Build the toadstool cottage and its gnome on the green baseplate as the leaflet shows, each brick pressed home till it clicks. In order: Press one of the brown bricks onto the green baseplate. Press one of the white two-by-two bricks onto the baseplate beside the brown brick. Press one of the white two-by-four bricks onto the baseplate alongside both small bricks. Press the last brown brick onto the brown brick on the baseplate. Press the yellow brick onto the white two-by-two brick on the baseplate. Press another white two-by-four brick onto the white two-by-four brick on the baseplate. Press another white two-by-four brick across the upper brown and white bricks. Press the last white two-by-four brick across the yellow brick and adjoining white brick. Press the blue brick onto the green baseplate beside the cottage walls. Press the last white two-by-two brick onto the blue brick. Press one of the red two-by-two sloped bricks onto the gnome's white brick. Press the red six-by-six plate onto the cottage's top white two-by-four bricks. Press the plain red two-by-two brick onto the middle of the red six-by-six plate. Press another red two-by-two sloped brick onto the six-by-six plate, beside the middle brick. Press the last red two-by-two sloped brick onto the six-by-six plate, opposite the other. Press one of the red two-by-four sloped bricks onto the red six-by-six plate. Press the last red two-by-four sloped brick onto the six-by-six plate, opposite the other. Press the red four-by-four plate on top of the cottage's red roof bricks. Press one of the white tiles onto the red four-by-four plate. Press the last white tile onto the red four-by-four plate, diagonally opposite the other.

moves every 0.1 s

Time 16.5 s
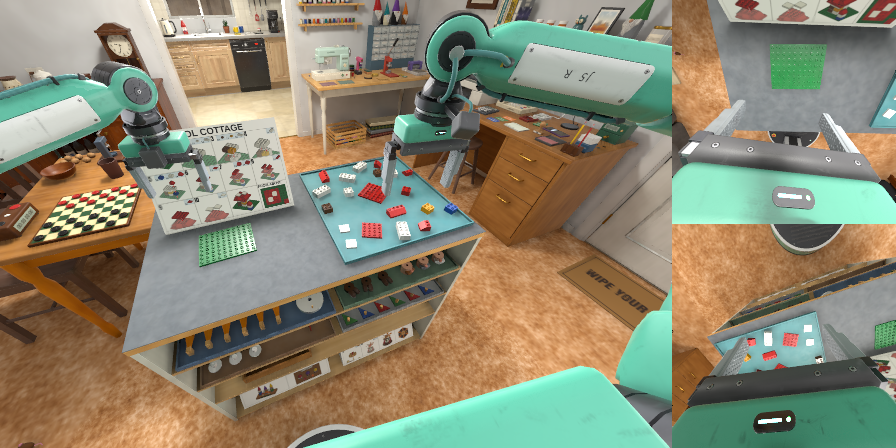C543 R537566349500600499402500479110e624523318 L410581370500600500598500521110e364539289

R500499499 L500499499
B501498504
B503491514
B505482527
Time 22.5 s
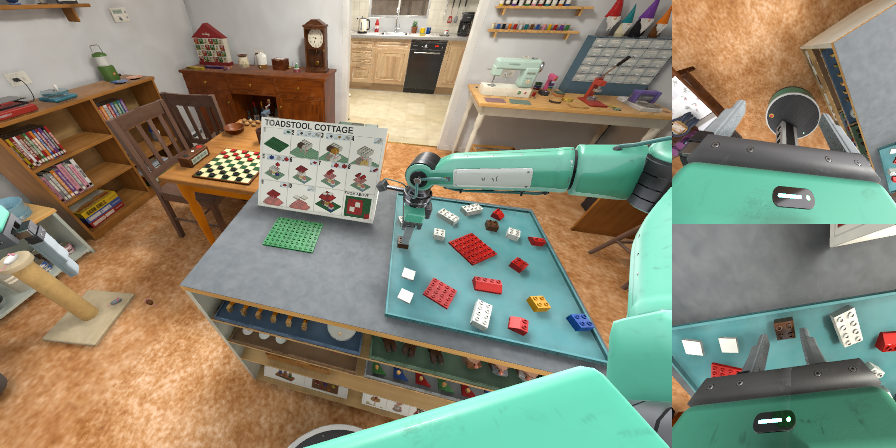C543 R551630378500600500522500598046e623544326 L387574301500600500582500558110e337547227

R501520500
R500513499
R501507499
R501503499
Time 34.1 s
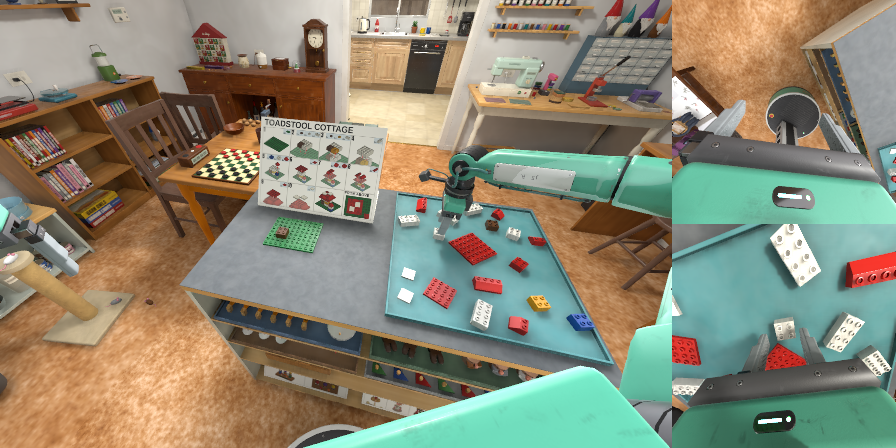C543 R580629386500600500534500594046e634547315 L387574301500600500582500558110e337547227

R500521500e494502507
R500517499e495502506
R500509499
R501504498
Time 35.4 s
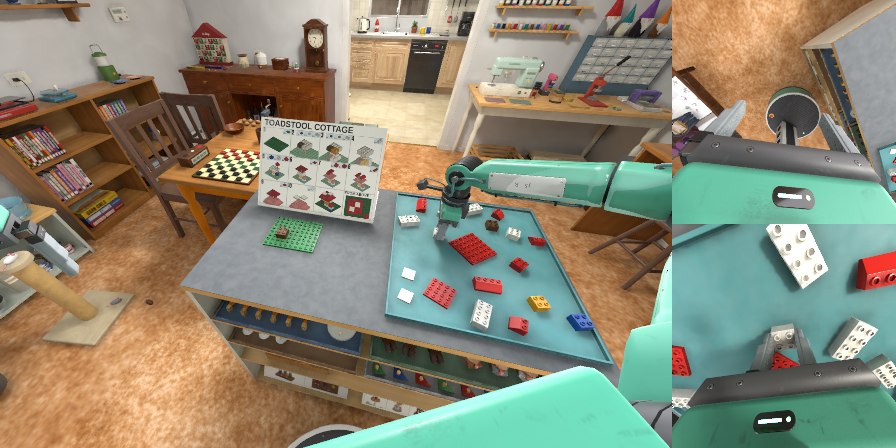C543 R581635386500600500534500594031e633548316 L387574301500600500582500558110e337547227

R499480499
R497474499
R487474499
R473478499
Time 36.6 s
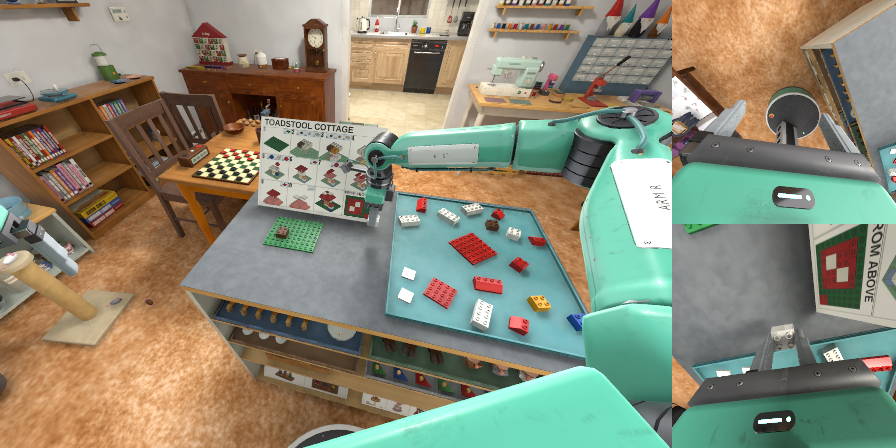C543 R524621386501600499528501596031e602540338 L387574301500600500582500558110e337547227

R435499499500498501500e445499522
R435499499500497501500
R436500499
R437501498500498500500
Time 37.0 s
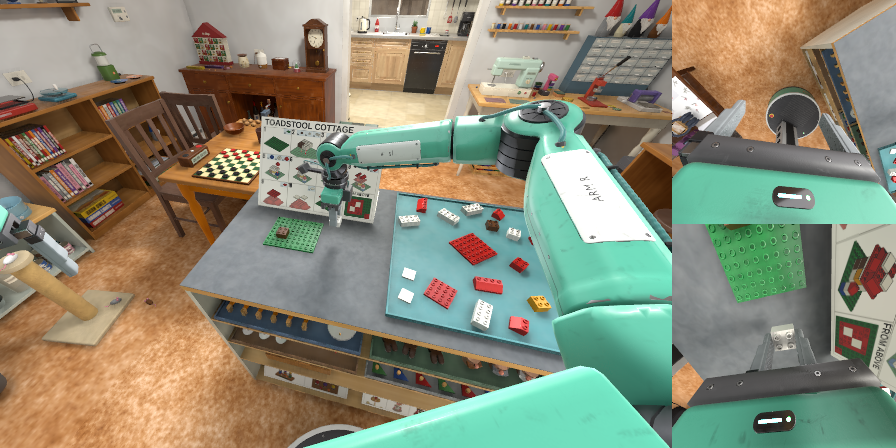C543 R496621387501600499525501597031e579540346 L387574301500600500582500558110e337547227

R438501498501497500500
R442504499
R449508499500499501500
R460512499500499501500e456512500
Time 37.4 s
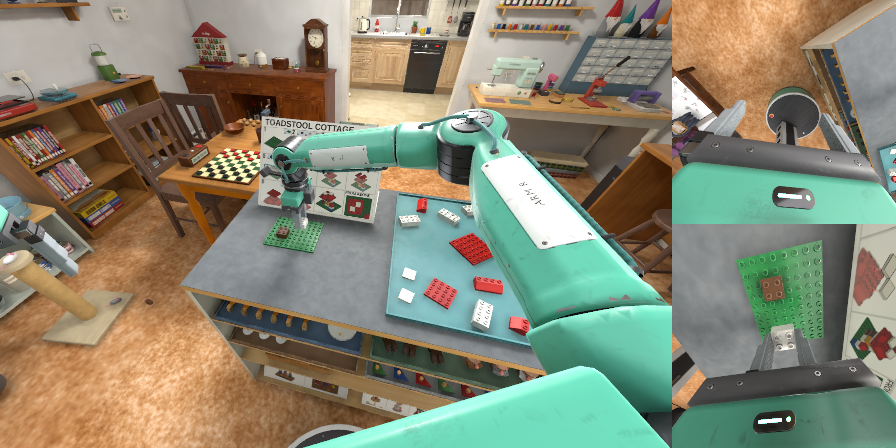C543 R472624386501600498523502597031e556544349 L387574301500600500582500558110e338547227

R473517500
R487520500
R497520500
R501514500
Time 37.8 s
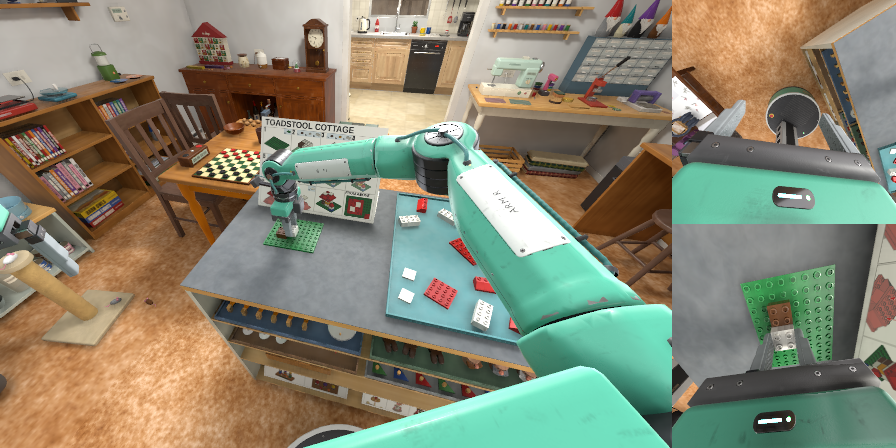C543 R466632387501600499522501597031e547549349 L387574301500600500582500558110e338547227

R502508499
hold
hold
hold
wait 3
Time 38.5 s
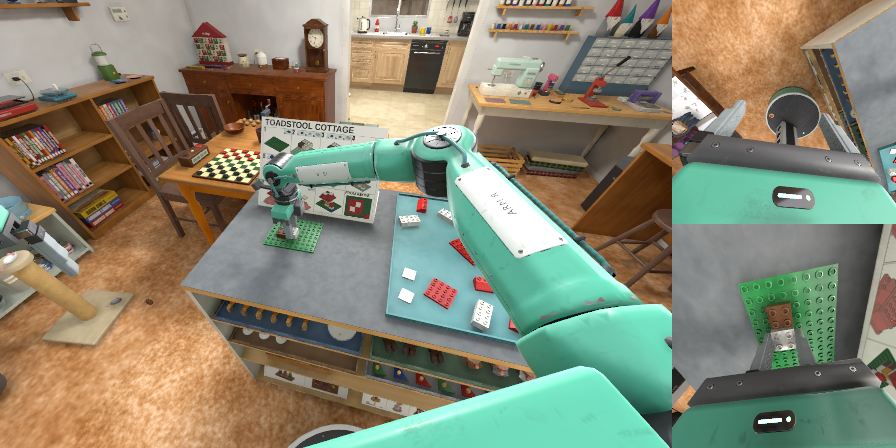C543 R466634387501600499522501598031e547551349 L387574301500600500582500558110e337547227

R502499499
R503499500
hold
hold
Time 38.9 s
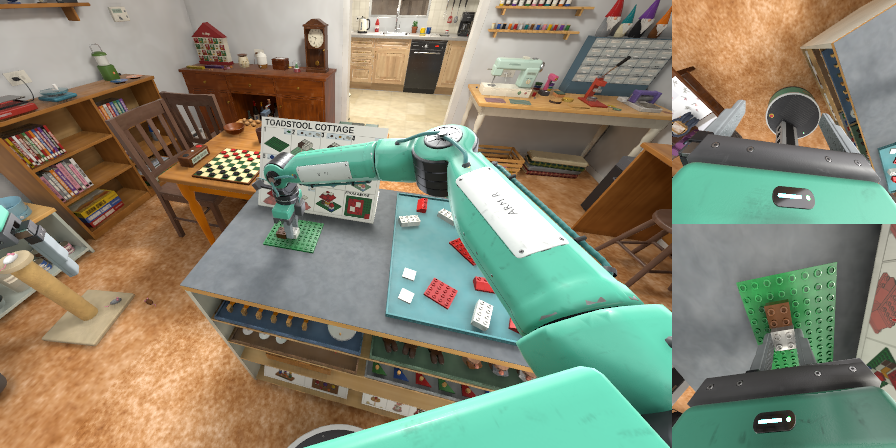C543 R467634387501600499522501598031e547551349 L387574301500600500582500558110e337547227

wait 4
R500500498
R499501498
R500502499
R500502499
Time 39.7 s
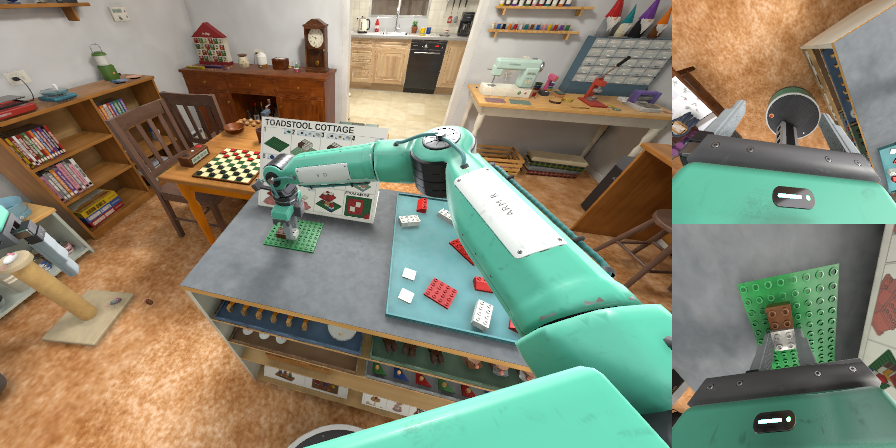C543 R466635387501600499522501598031e546551349 L387574301500600500582500558110e338547227

R500501498
hold
R501500499500500501500
R501501501
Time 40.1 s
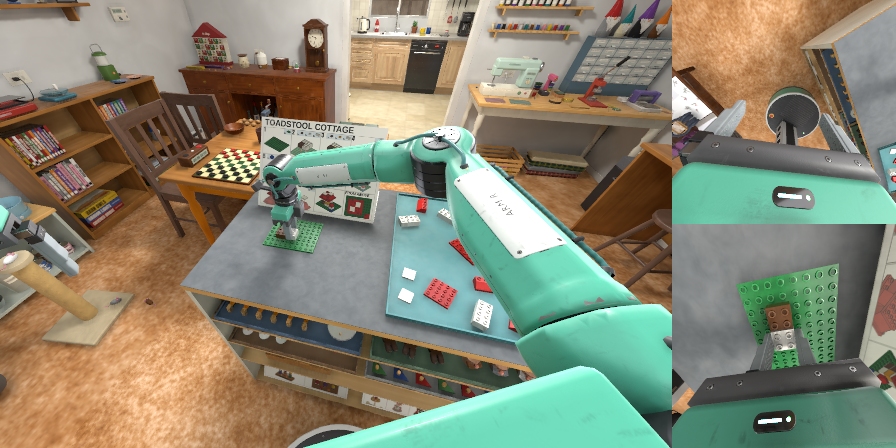C543 R466635387500600499522501598031e546551349 L387574301500600500582500558110e337547227

R502501502
hold
R502501498
R501502496
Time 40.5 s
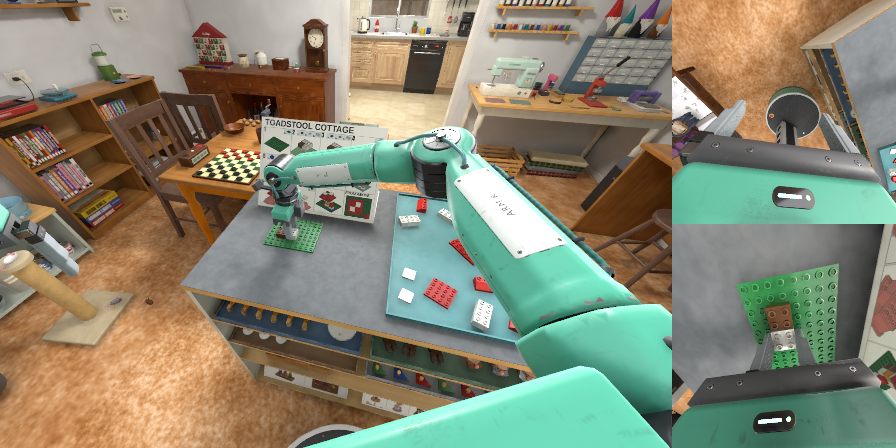C543 R466635387500600499522501597031e547551349 L387574301500600500582500558110e337547227

R502506497
R502511498
R502511499
R502509499499500499500
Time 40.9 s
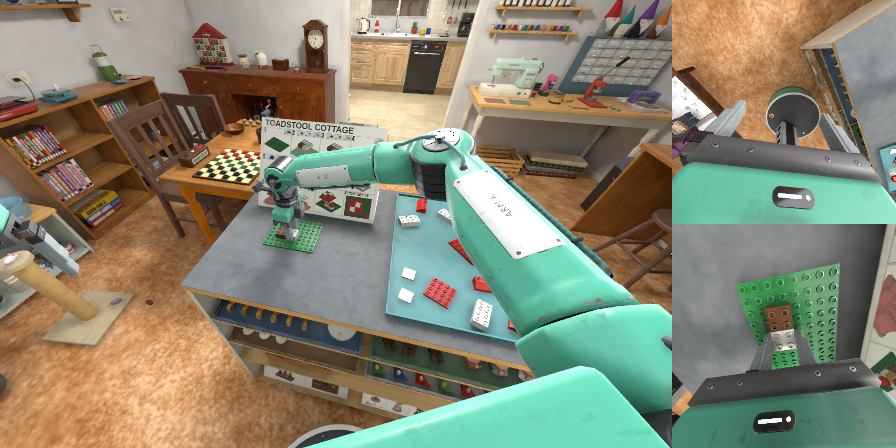C543 R466636387500600500522500597031e546552350 L387574301500600500582500558110e337547228

hold
hold
R502504499
R502500498
R502499498
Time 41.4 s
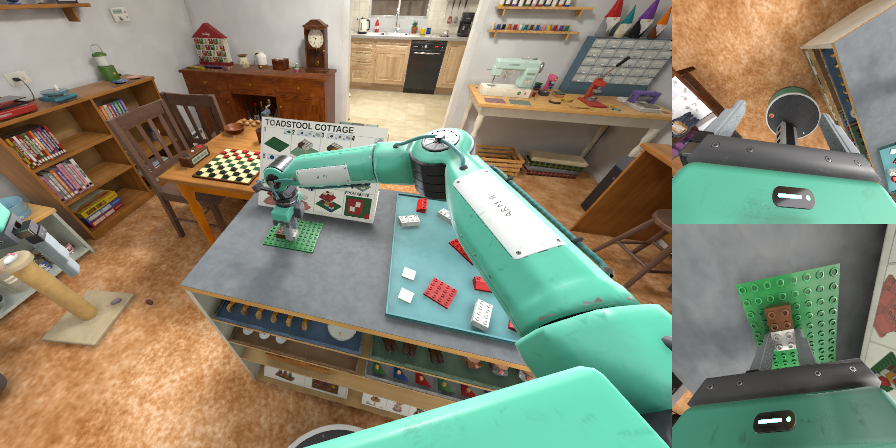C543 R466636387500600499522501597031e546552349 L387574301500600500582500558110e337547227

R502499498500500499512
hold
hold
hold
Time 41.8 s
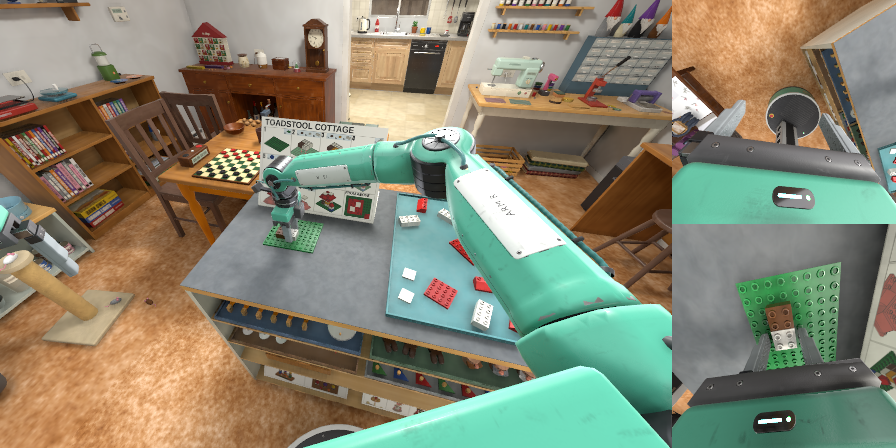C543 R466636386501600500522500597043e546552349 L387574301500600500582500558110e337547227

R501498500
R501492499
R502484499
R505477499
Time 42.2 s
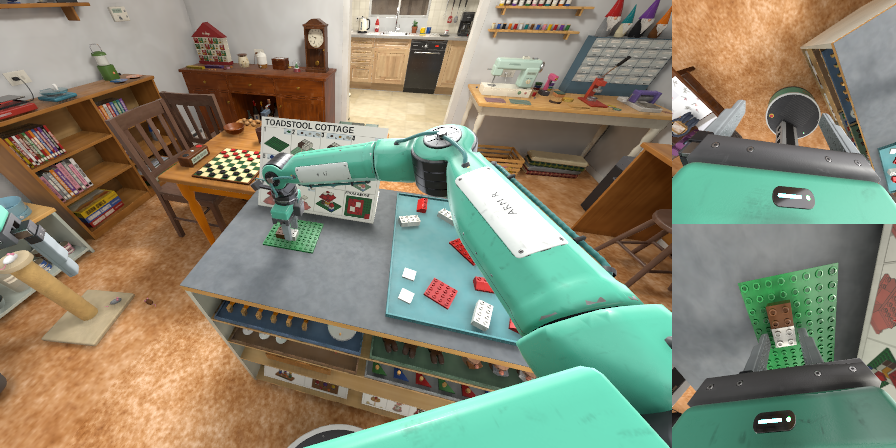C543 R466633386501600499522500598043e547550349 L387574301500600500582500558110e338547227

R512474500
R529476501500502500500
R545481501500503500500
R557488502500506500500
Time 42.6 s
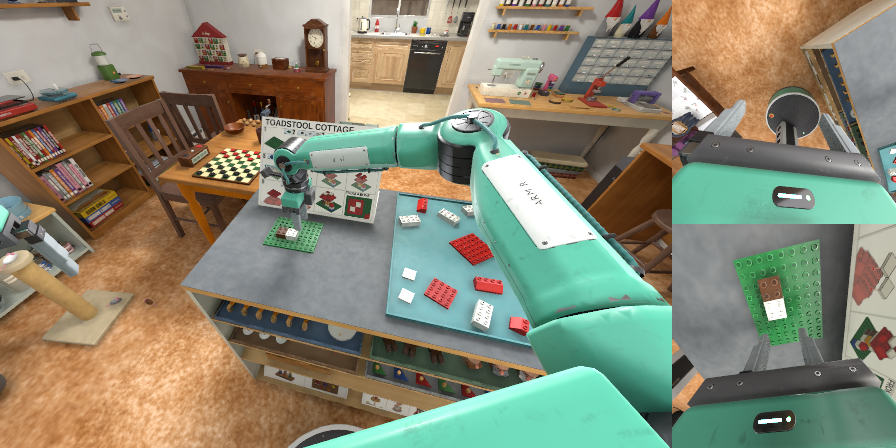C543 R477623387501600500525500597043e559544349 L387574301500600500582500558110e338547227

R564492502500509500500e554489495
R565496502499511500500e553491492
R565498502499512500535
R565499502500513500500
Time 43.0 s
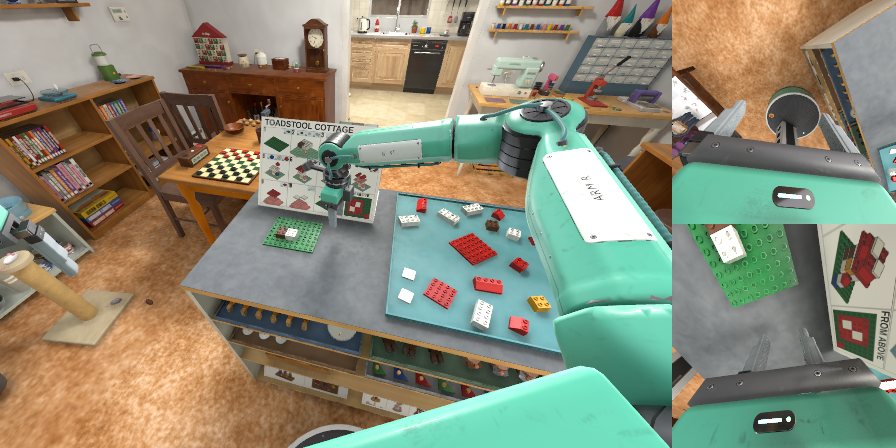C543 R504621388500600499539500592055e582539345 L387574301500600500582500558110e337547227

R566500503500514500500
R566500505500514500500
R565500506500513499500e542500481
R565500508500513499500e539501480
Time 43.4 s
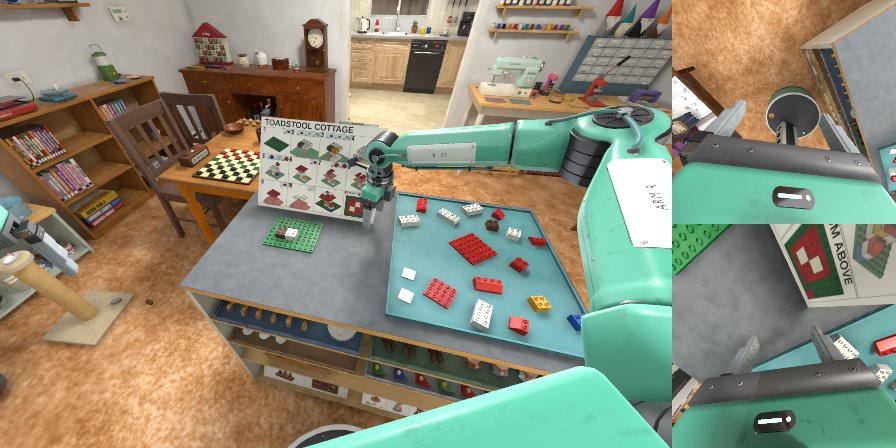C543 R532621390500600500557500582078e604539337 L387574301500600500582500558110e337547227

R564501510500513500500e536503480
R564502513500513500500e532506481
R563502515500513500500e526506483
R562502517500513500500e521505485
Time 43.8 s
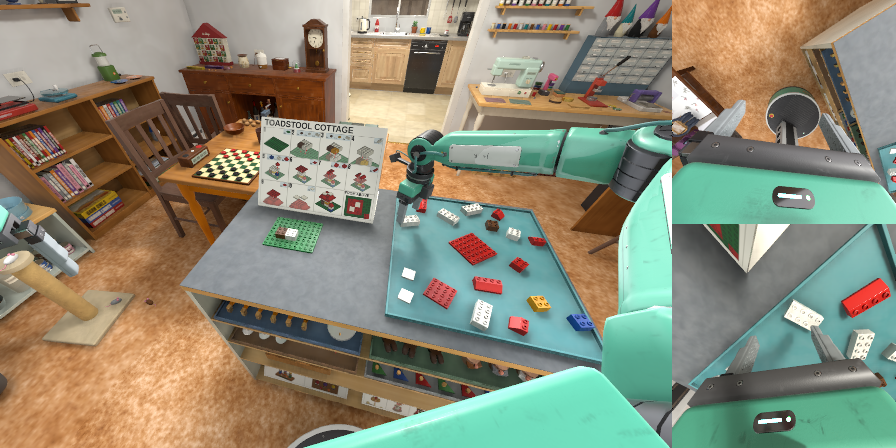C543 R559622395500600500572500570078e618541328 L387574301500600500582500558110e337547227

R561502519500513500500
R561503520500513499500
R560503521500513499500
R560503522501513500500
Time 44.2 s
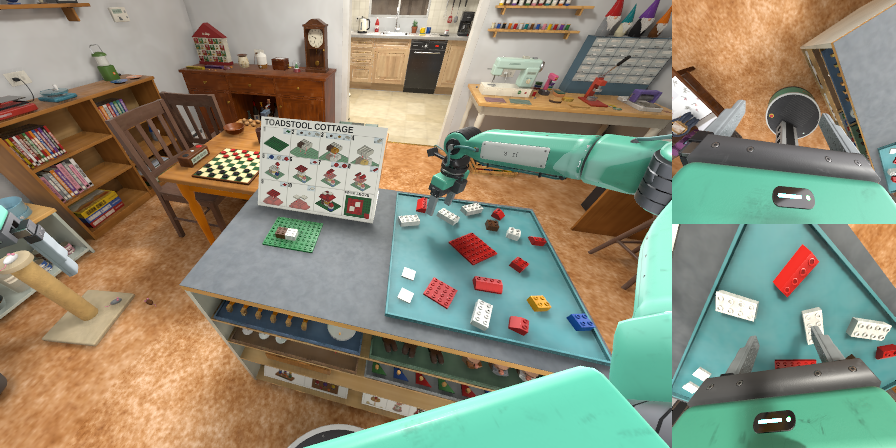C543 R585624404500600499584500554078e625544323 L387574301500600500582500558110e337547227

R559503521501513500500
R555503519500514500500e497506504
R547502517500513500500
R538501514501512499500
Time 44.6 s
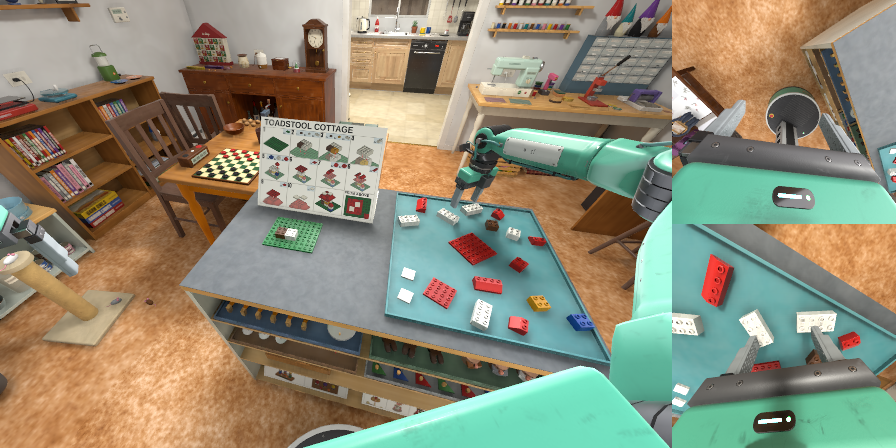C543 R608625412499600499593501537078e625547324 L387574301500600500582500558110e337547227

R529501510501510499500
R519500506501507500500
R512500503501504500500
R505499501
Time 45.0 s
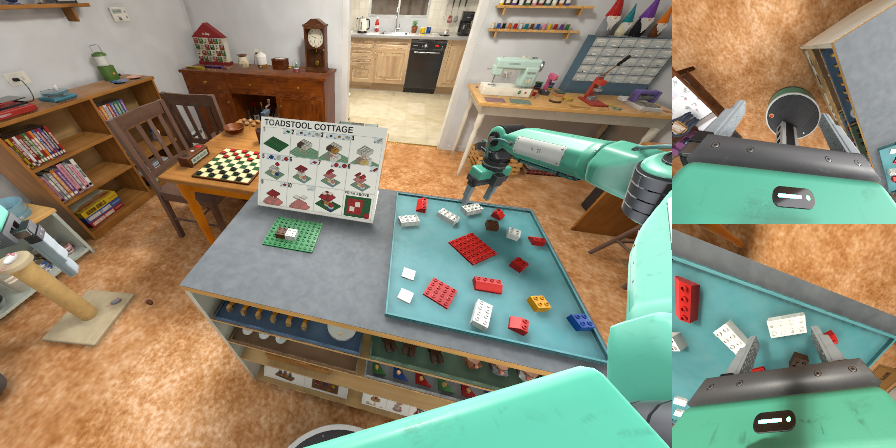C543 R618626415499600500597501526078e624549325 L387574301500600500582500558110e337547227

hold
hold
hold
hold
R499499499
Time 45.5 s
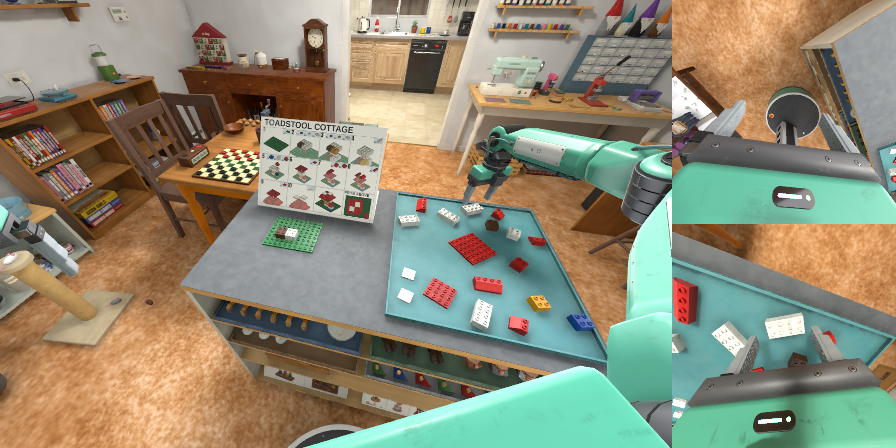C543 R618626416500600500597500526078e624549325 L387574301500600500582500558110e337547227

R498499499
hold
hold
hold
R501504498499500500500
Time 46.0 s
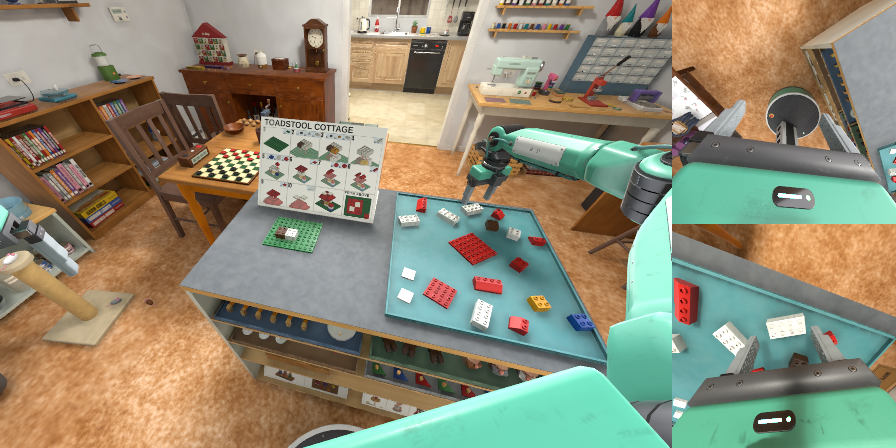C543 R618626416500600500597500526078e624549325 L387574301500600500582500558110e337547227

R501511499
R501518499
R500520499
R500516499
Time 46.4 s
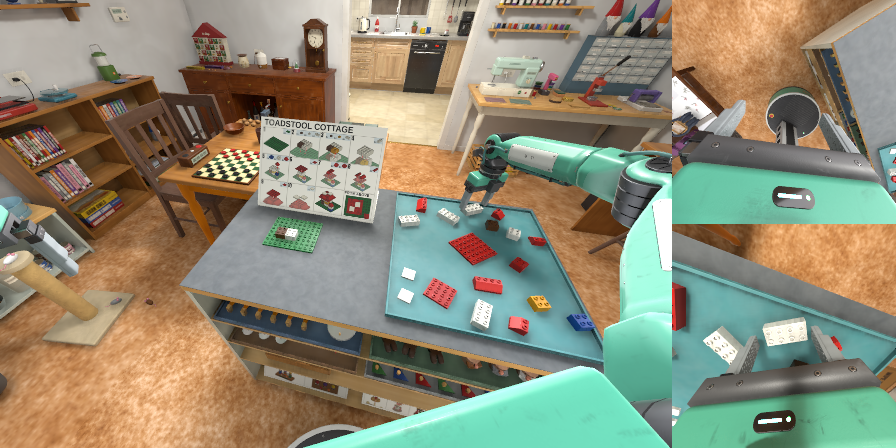C543 R618633416500600499597500526078e623553326 L387574301500600500582500558110e337547227

R500509499
R500504498
hold
hold
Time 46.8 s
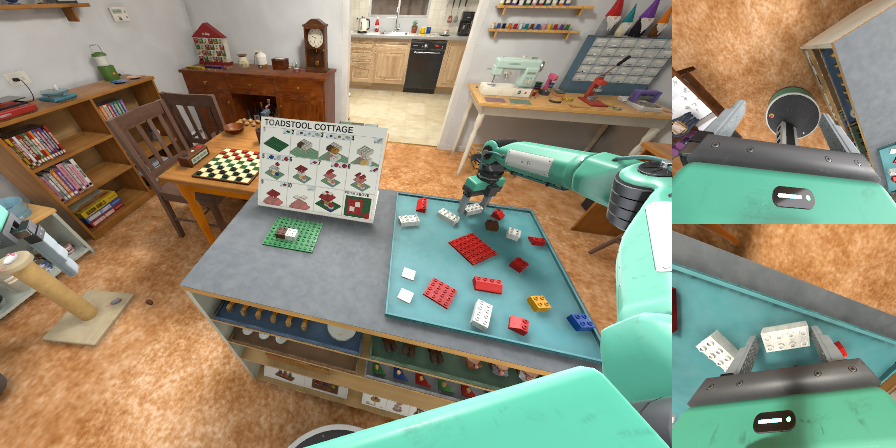C543 R618636416500600499597500526078e623554327 L387574301500600500582500558110e337547227

hold
R500498499500500500460
R500498499500500500460
R500499499500500500460
R500499499500500500490
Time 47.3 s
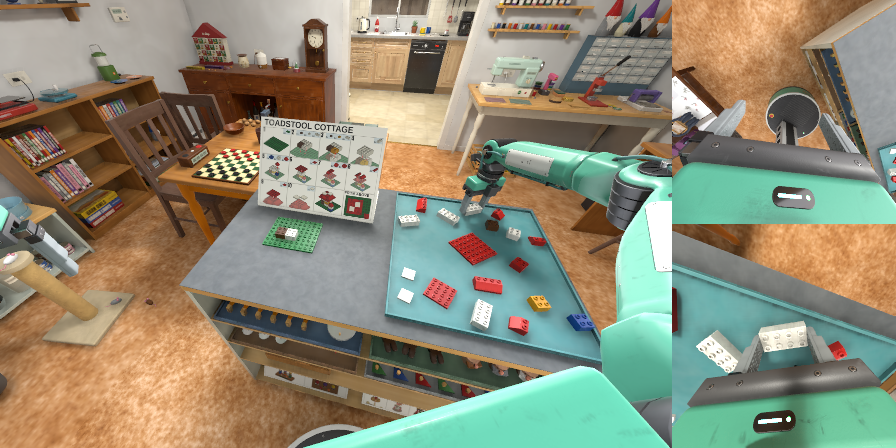C543 R618636416500600499597500526063e623554327 L387574301500600500582500558110e337547227

R500495499500500500490
R500487499500499500490
R499479498
R497474497
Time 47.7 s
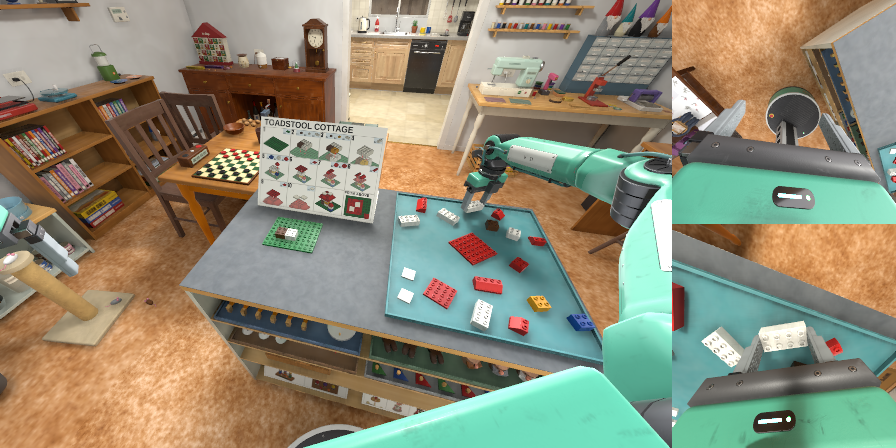C543 R618632415500600499596500527063e623552326 L387574301500600500582500558110e337547227

R488473493
R473477487500501499500e504483495
R459483480500503500500
R448488475500504500500
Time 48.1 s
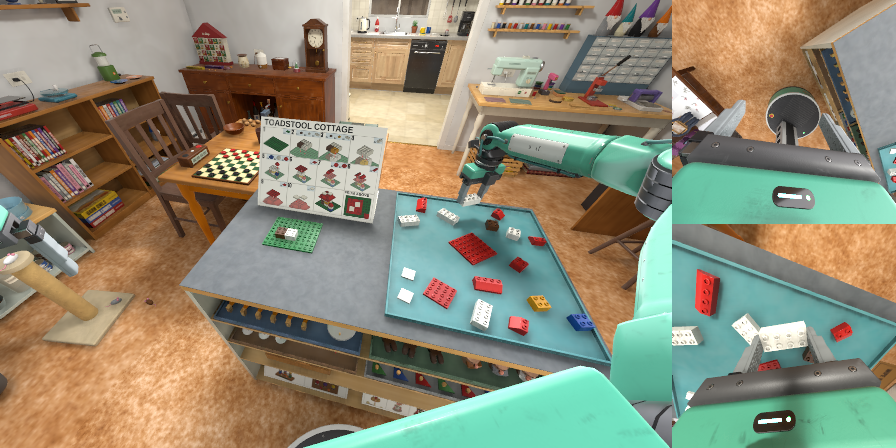C543 R608622411500600500597500525063e626545322 L387574301500600500582500558110e337547227

R442493472499505500500
R440496472499506500500
R439498473500507501500e492491506
R438499474500507501500
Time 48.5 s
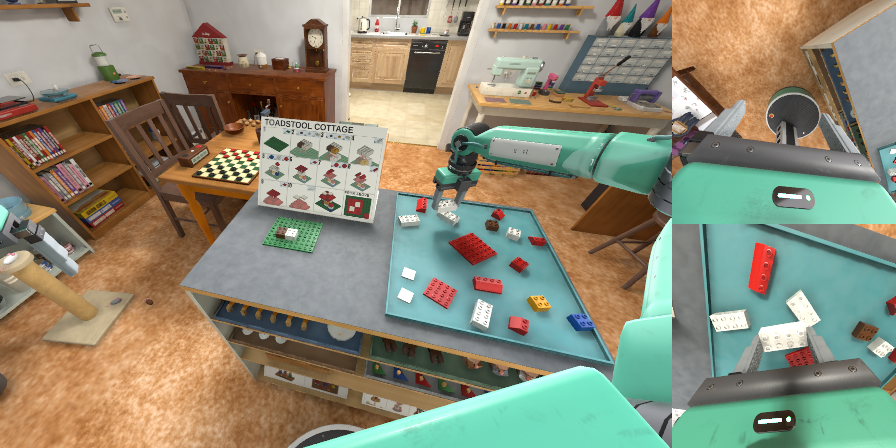C543 R583621400501600500599499516063e627542322 L387574301500600500582500558110e337547227

R437499476499506501500
R437500480499506500500
R435500484500507500500e469493523
R434500488500507501500e464492524
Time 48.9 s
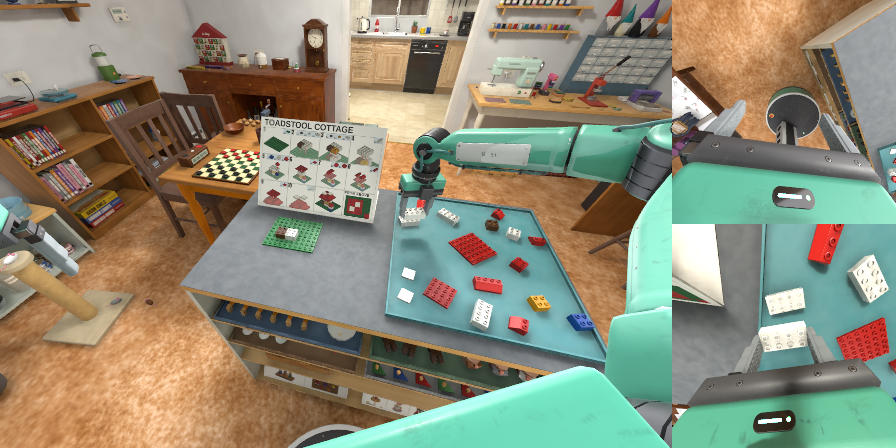C543 R555621392501600499600499507063e617539329 L387574301500600500582500558110e337547227

R435499491500506501500e459494525
R436499495500506500500e455497525
R434499499500507500500e449498525
R434499502500507501500e446499523
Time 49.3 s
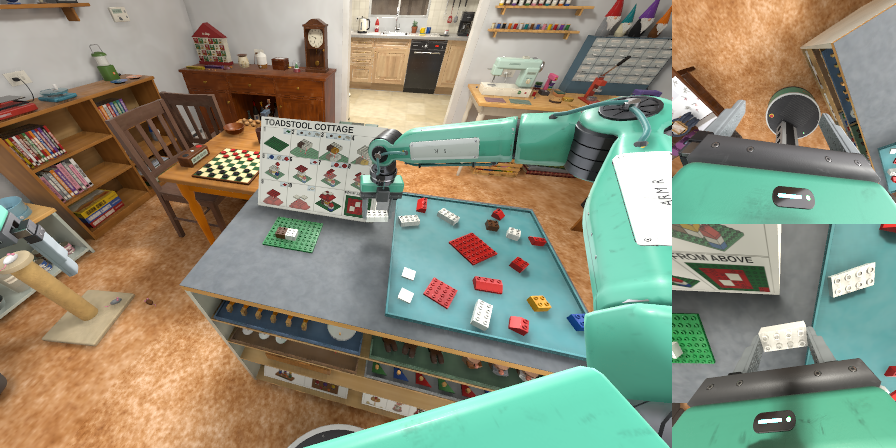C543 R527620390501600499600499497063e599536339 L387574301500600500582500558110e337547227

R435500504500506501500
R435499505500506501500
R436499506500507500500
R436500505500507500500
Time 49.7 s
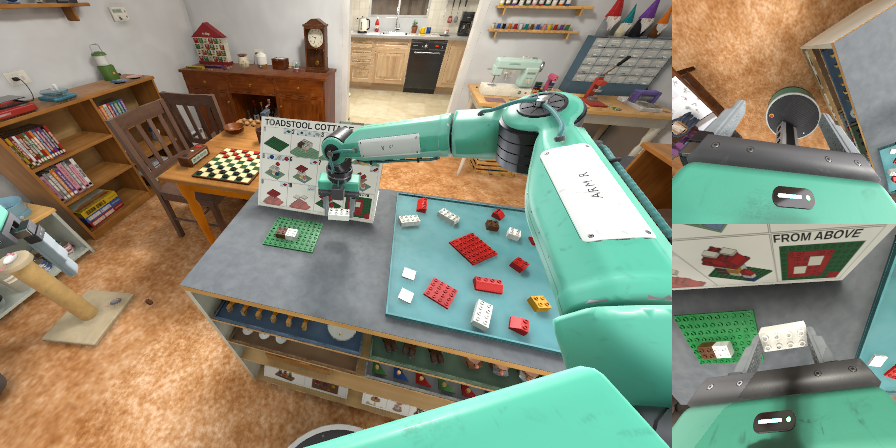C543 R499621393501600498599499487063e574538347 L387574301500600500582500558110e337547227

R437501505501506500500
R441504505501505501500
R448507505501504501500
R458511504501503500500
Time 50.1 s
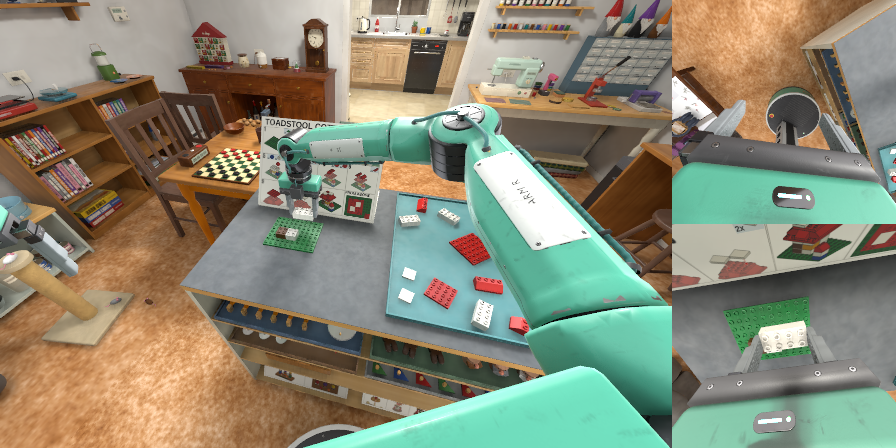C543 R473623396501600498598499479063e549543348 L387574301500600500582500558110e338547227

R471516502
R486520501
R497519501
R501514501500500501500
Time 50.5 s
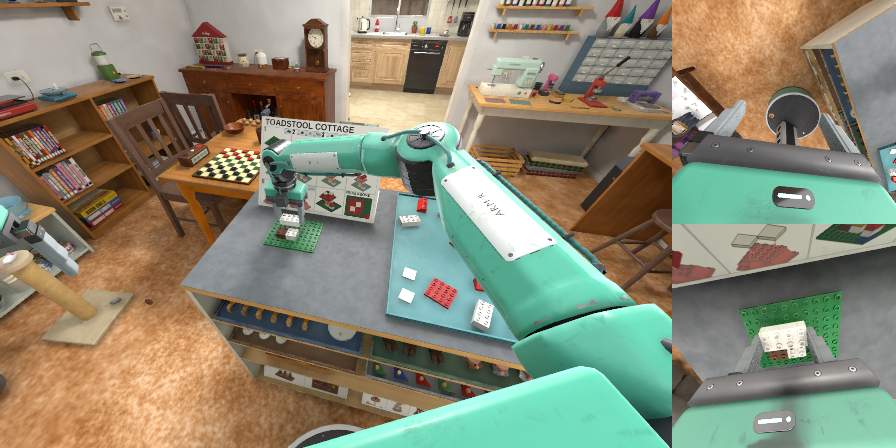C543 R465631397501600499597499478063e540550348 L387574301500600500582500558110e338547227

R501508499
R501502499
hold
hold
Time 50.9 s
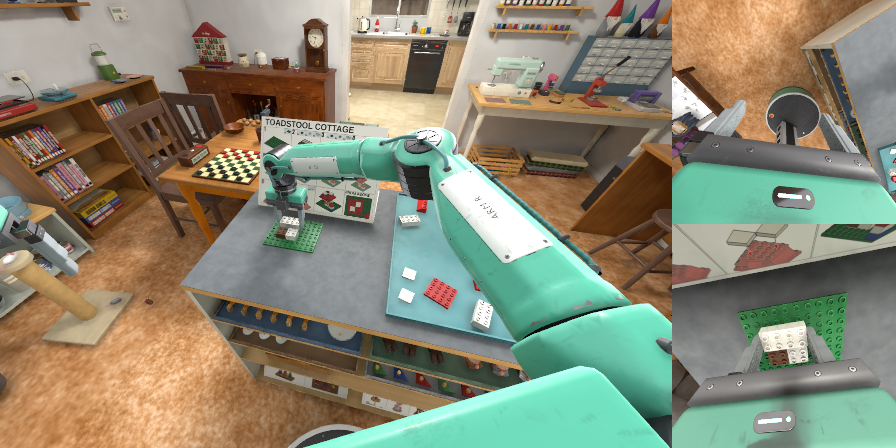C543 R465633397501600499597499478063e539551348 L387574301500600500582500558110e338547227

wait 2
R502499499
R503499499
R503499499
hold
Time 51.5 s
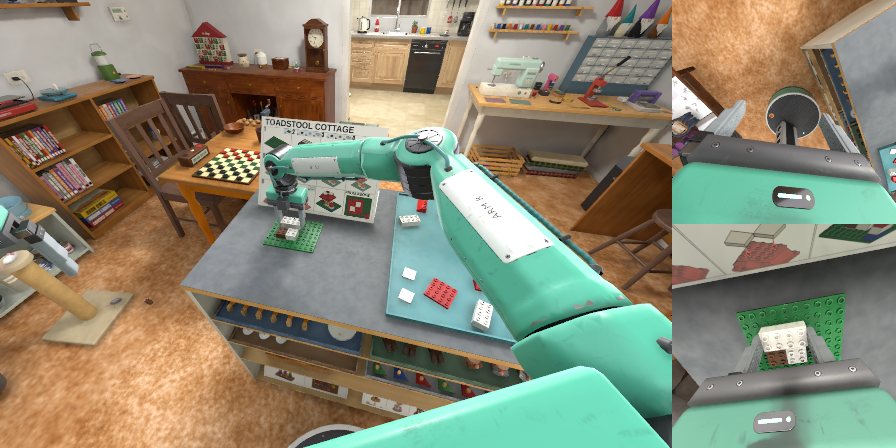C543 R465633397501600499597499478063e540551348 L387574301500600500582500558110e338547227

hold
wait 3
R500500497501500500500
R499501494502500500500
R499501494
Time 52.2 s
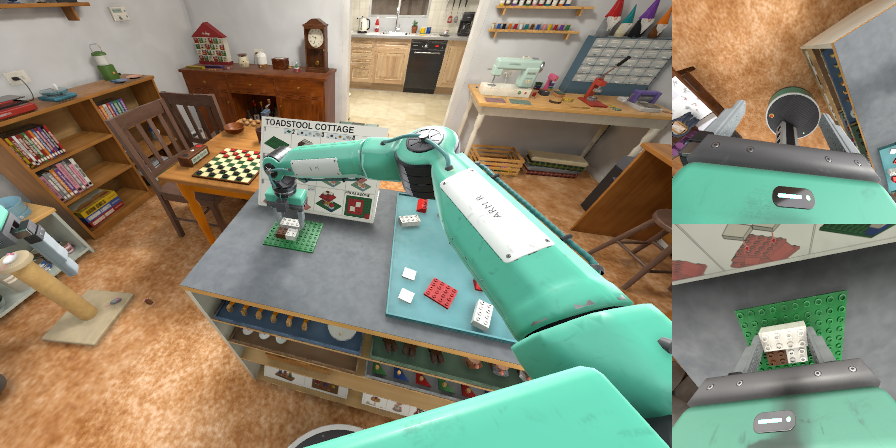C543 R465634396501600500597499478063e540551348 L387574301500600500582500558110e338547227

R500500496
R501501498
R501502499
R501501499
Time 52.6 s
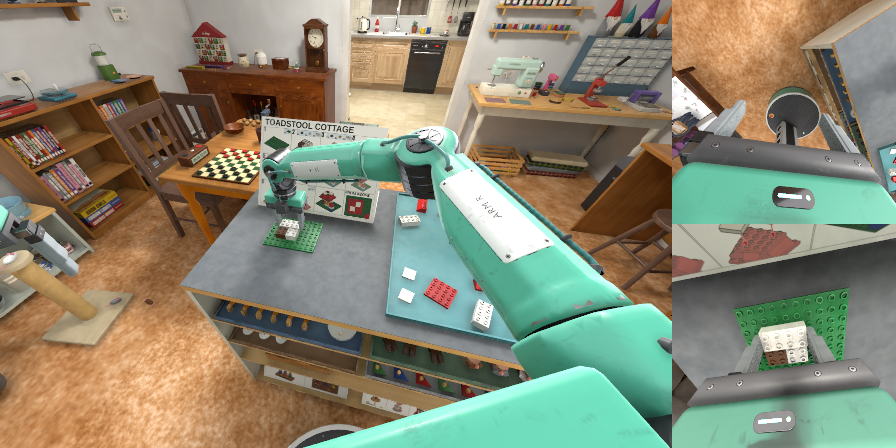C543 R464635395501600500597499478063e540551348 L387574301500600500582500558110e337547227

R501500498
R500500499
R499499500
R501499500
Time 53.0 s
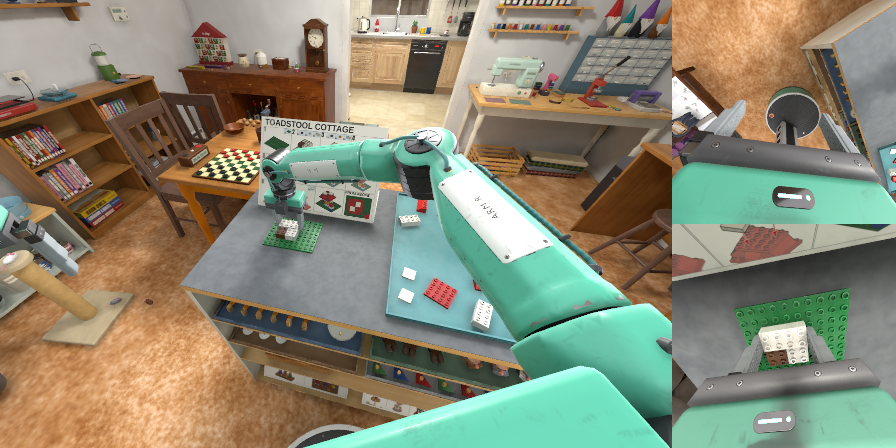C543 R464635395501600500597499478063e539551348 L387574301500600500582500558110e337547227

R503499499
R505500498
hold
R502504499
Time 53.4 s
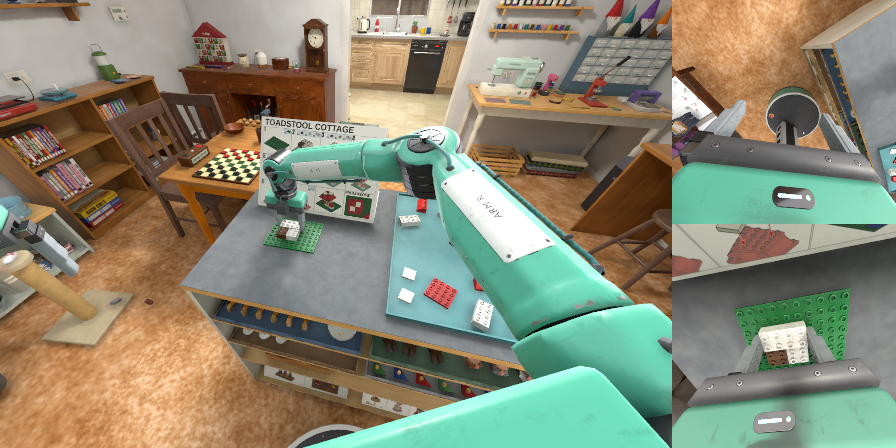C543 R465635395501600500597500478063e540551348 L387574301500600500582500558110e337547227

R500508500
R500512500501500500500
R500515500
R500516501
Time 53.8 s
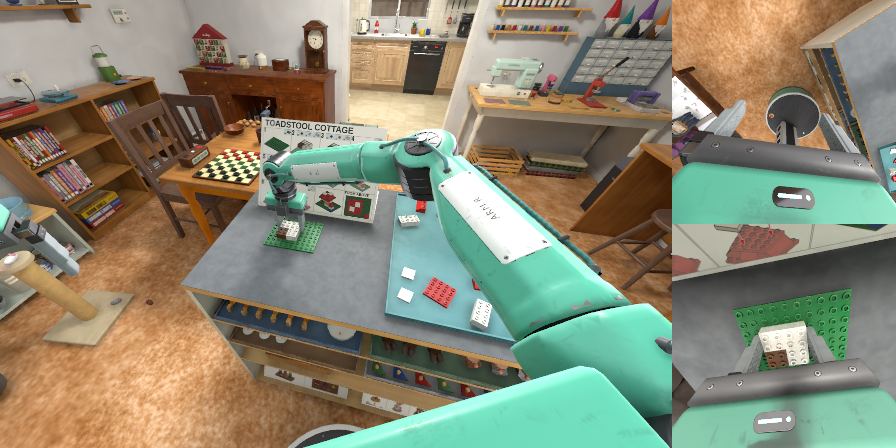C543 R464636396501600501597499478063e539552349 L387574302500600500582500558110e337547228

R500514500498500500500
hold
hold
R501510500
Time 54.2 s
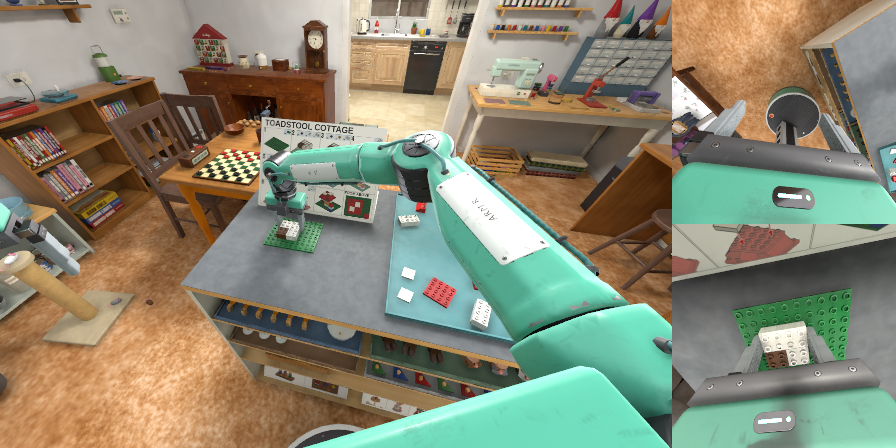C543 R464636396501600500597499477063e538553349 L387574302500600500582500558110e337547228

R501506499e498501500
R501503499e500498499
R501500499500499501500
R501499499
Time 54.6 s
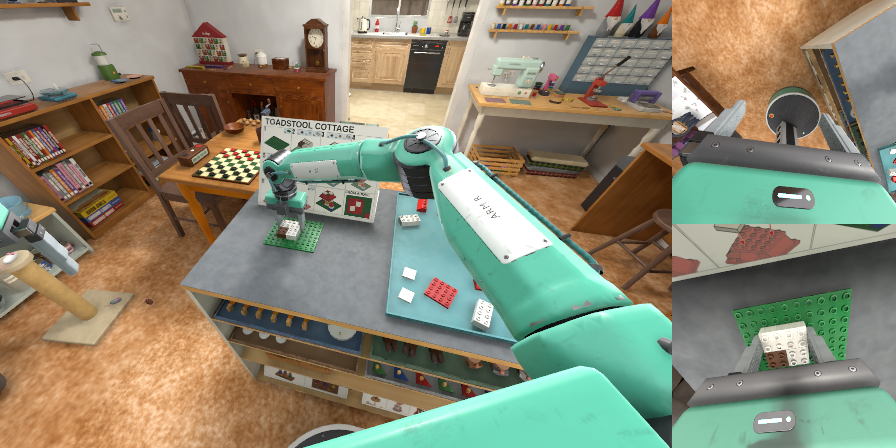C543 R465636395501600500597499478063e539551348 L387574301500600500582500558110e338547227

R501499499500500501512
R501499498500500501500
hold
hold
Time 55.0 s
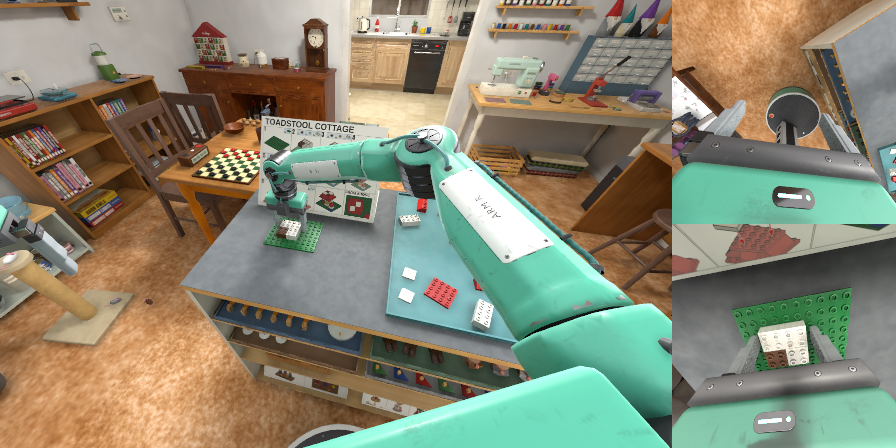C543 R465636395501600500597499478075e540551348 L387574301500600500582500558110e338547227

R501498499
R501492499
R502485499
R504478499
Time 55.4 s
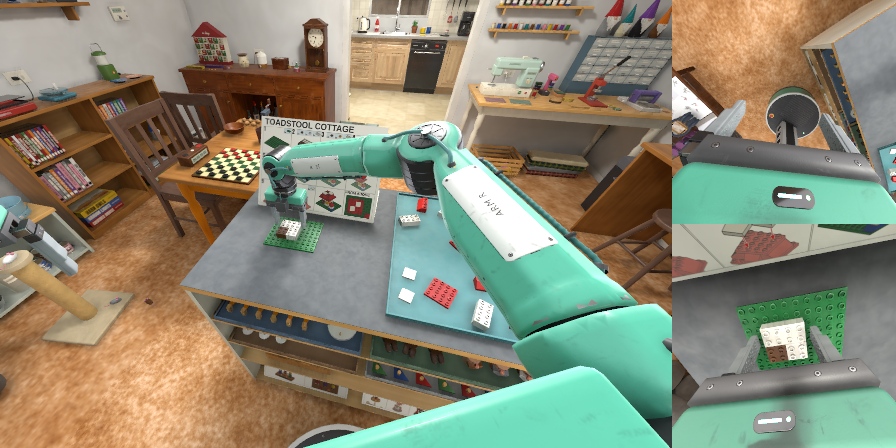C543 R465632395500600500598500478075e540549348 L387574301500600500582500558110e338547227

R510475499
R524475499
R539480497
R553486498
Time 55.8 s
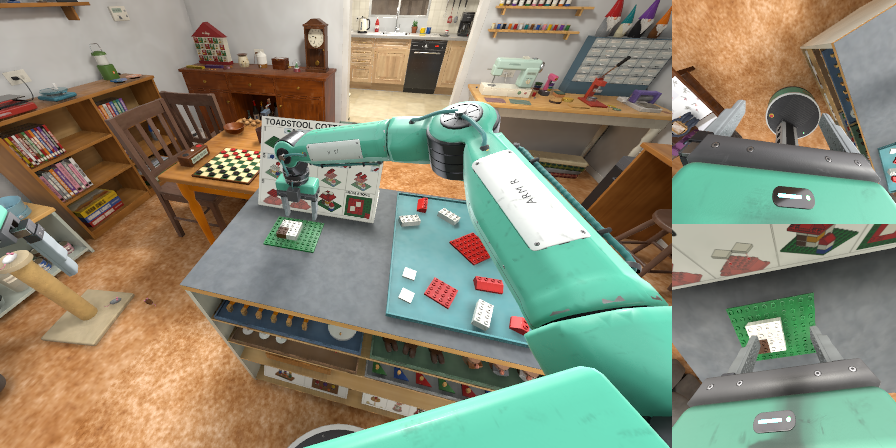C543 R477622394500600500597500478075e551542348 L387574301500600500582500558110e338547227

R560491497
R563495497499501500500
R563498497500501500471
R564500497500501499500e552494490
